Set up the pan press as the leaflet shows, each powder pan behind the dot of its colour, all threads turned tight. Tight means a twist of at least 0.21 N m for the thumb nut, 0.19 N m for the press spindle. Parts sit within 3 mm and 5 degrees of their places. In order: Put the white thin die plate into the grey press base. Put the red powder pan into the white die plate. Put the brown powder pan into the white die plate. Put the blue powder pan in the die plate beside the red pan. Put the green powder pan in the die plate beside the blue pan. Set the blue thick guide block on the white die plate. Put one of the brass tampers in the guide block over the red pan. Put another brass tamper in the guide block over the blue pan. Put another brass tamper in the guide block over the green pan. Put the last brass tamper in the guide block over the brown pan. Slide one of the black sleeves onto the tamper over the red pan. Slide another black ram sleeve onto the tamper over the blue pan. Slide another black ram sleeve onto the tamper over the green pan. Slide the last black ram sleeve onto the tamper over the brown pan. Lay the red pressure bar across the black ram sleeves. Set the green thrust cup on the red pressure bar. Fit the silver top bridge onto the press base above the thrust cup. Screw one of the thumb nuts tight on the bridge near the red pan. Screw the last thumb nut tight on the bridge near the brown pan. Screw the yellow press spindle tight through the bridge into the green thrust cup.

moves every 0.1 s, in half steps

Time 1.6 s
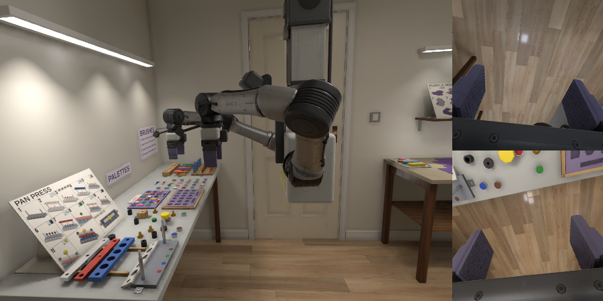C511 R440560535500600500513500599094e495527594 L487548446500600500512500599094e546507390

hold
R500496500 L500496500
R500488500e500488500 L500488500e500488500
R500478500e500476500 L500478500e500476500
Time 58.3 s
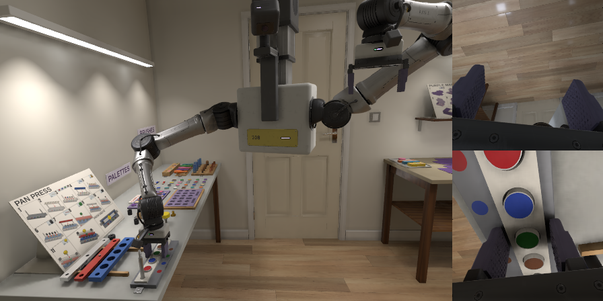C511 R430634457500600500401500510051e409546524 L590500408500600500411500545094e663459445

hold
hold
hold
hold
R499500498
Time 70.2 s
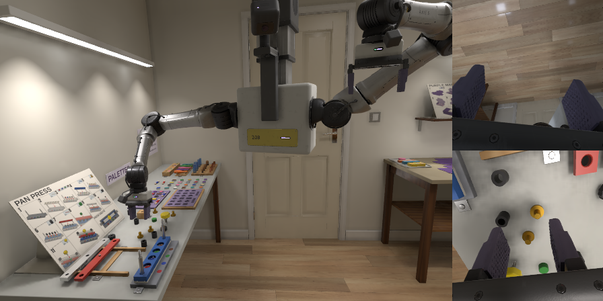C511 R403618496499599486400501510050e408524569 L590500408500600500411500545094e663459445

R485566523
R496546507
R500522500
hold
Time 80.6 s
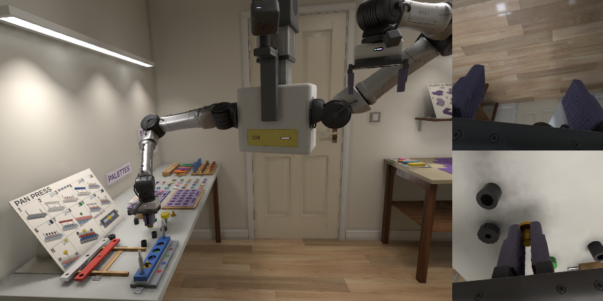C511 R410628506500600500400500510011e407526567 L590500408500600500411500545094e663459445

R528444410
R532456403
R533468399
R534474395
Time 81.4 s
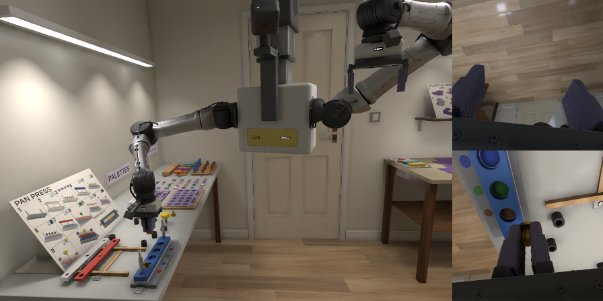C511 R423614464500600500400500510011e404532535 L590500408500600500411500545094e663459445

R532514403e517528405
R528530416
R517542449
R509546477
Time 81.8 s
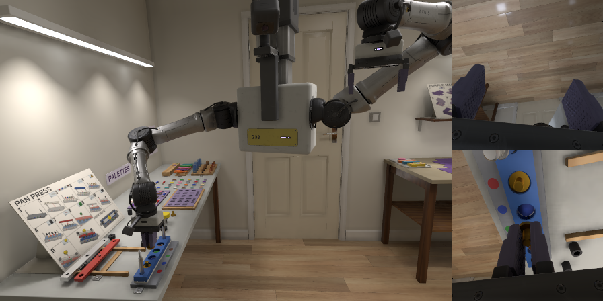C511 R429619446500600500400500510011e408538518 L590500408500600500411500545094e663458445

R501532498
hold
R498500499
hold
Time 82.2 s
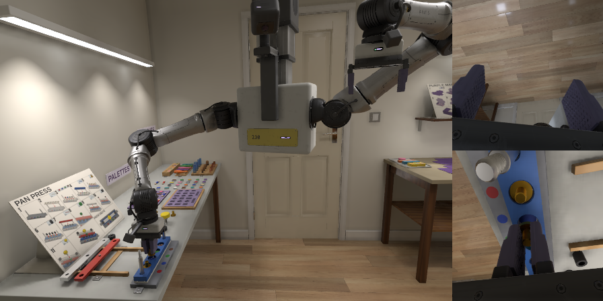C511 R429623446500600500400500510011e409540517 L590500408500600500411500545094e663458445

hold
R499506502
R498514501
R500518500
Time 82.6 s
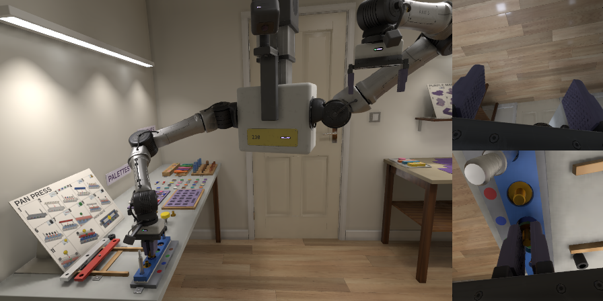C511 R429625446500600500400500510011e409541516 L590500408500600500411500545094e663458445

R501518498
R500518500
R500516500
R500510500
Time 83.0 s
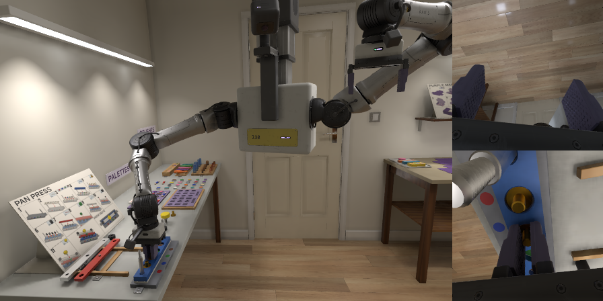C511 R429629446500600500400500510011e410543516 L590500408500600500411500545094e663458445

hold
hold
R500502500500500500515
hold
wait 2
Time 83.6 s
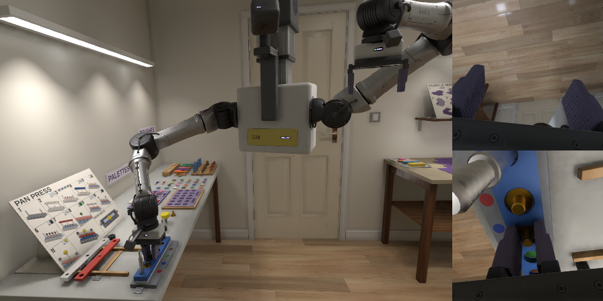C511 R429629446500600500400500510023e410543515 L590500408500600500411500545094e663458445

hold
R500498500
R500496500
R500478500
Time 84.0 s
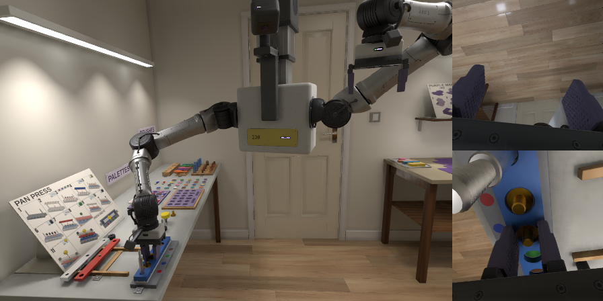C511 R429629446500600500400500510026e410543515 L590500408500600500411500545094e663458445

R499456504
R500432515e483462524
R499420533e478452541
R499422556
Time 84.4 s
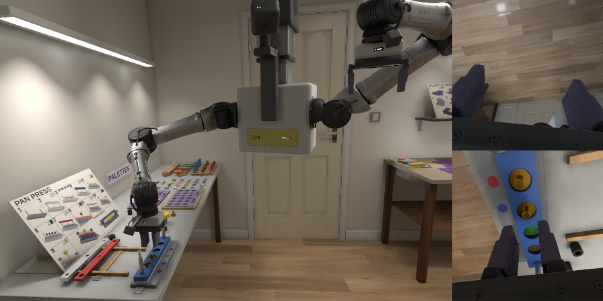C511 R429616449500600500400500510026e407536521 L590500408500600500411500545094e663459445

R496438578
R498458593
R498474601
R497488605
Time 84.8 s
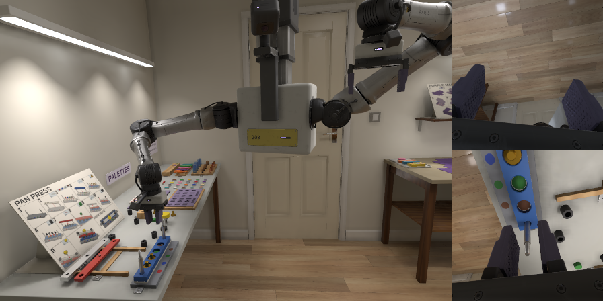C511 R428606468500600499400500510026e404530540 L590500408500600500411500545094e663459445

R496496607
R496504607
R497510605
R497514605
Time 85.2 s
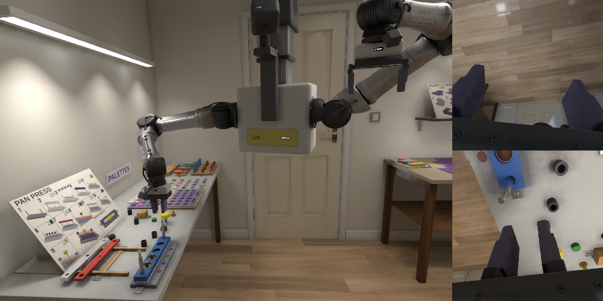C511 R428606490500600500400500510026e406525561 L590500408500600500411500545094e663459445

R498514603
R497516605
R498520603
R497522605
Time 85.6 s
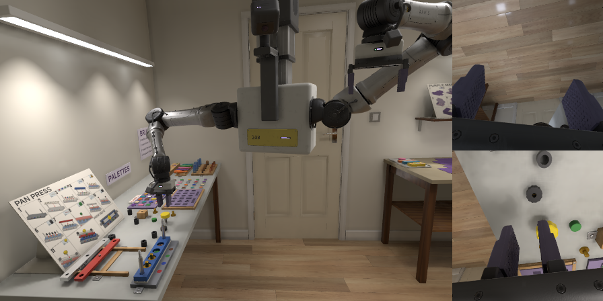C511 R427610512500600500400500510026e412519579 L590500408500600500411500545094e663459445

R498524603e536470571
R496528601e535472560
R497534599e532474549
R496542593e522480531
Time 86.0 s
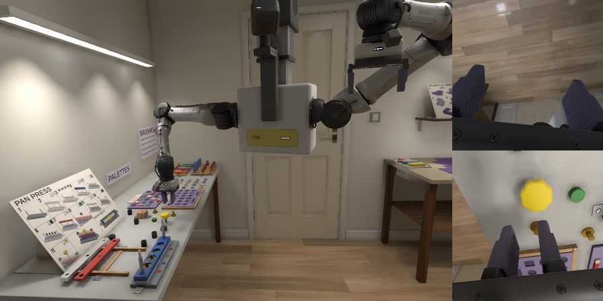C511 R427616534500600499400500510026e419512592 L590499408500600500411500545094e663459445

R499552583
R500552552
R500546523
R499528504
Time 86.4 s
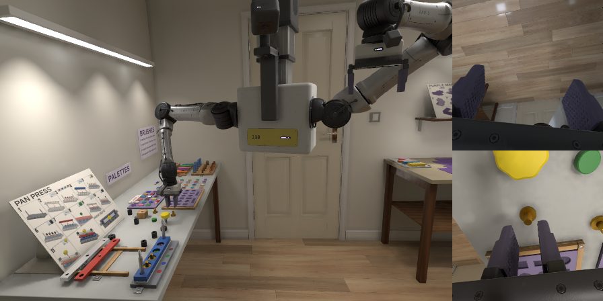C511 R426626546500600500400500510026e419513592 L590500408500600500411500545094e663458445

hold
hold
hold
R502516501
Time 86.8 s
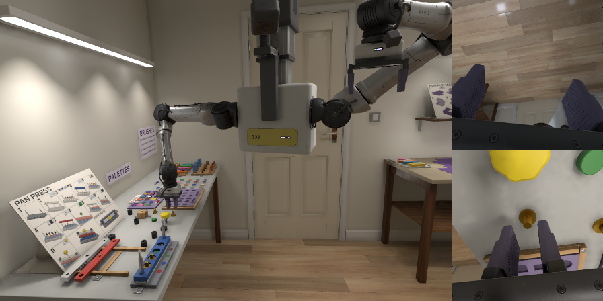C511 R426627546500600500400500510026e419513591 L590500408500600500411500545094e663458445

R501534502
R500540500
R500532500
R500518500
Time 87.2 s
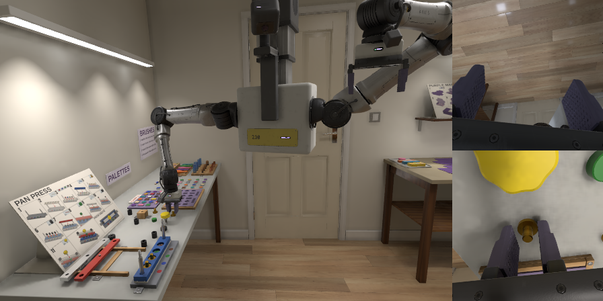C511 R427635546500600500400500510026e415518586 L590500408500600500411500545094e663458445

hold
hold
hold
R500500500500500500482
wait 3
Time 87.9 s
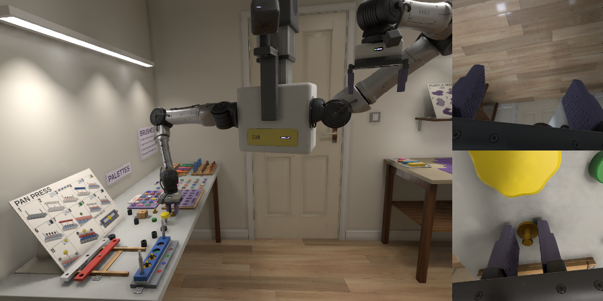C511 R426635546500600500400500510025e415518585 L590500408500600500411500545094e663458445

hold
hold
hold
hold
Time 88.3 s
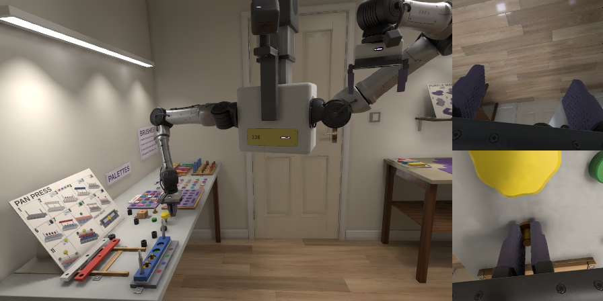C511 R426635546500600500400500510011e415518585 L590500408500600500411500545094e663458445

R500488500
R501466496
R501446482
R502432455
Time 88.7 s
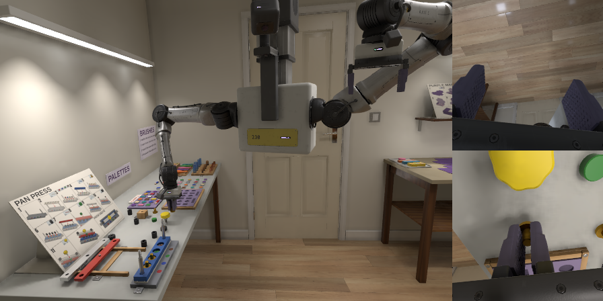C511 R427627543500600500400500510011e417515589 L590500408500600500411500545094e663458445

R501428430
R502434413
R504448405
R506456398
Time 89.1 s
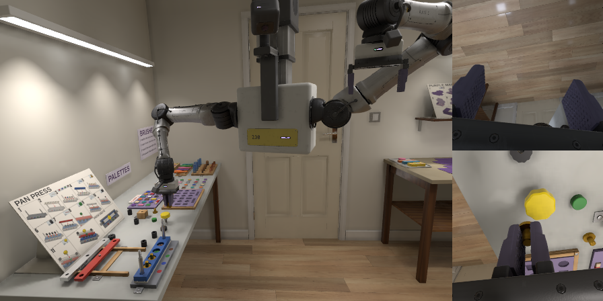C511 R427614525500600500400500510011e416515588 L590500408500600500411500545094e663458445

R505460395
R503464395
R503468395
R504472393
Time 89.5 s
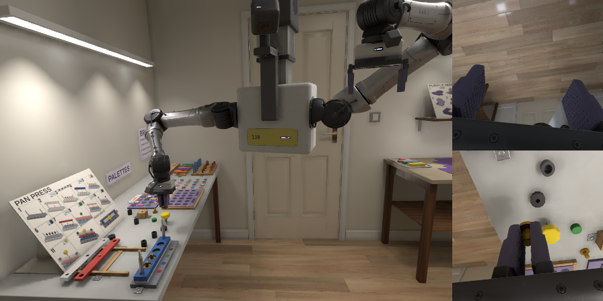C511 R428607503500600500400500510011e410521574 L590500408500600500411500545094e663458445

R506476391
R504480391
R504486391
R505494389
